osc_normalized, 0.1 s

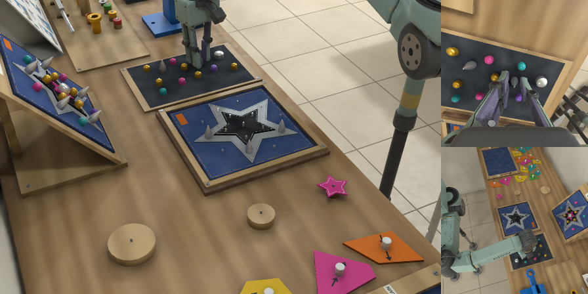R 552 -366 24, 0 0 -100, -98 -21 0, 22. Base. Camera 979 637 681, -32 -69 -65, -90 44 -2

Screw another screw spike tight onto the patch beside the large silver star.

[0.002, -0.001, -0.003, 0.000, 0.000, 0.000, 0.64, 0.000, 0.000, 0.000]
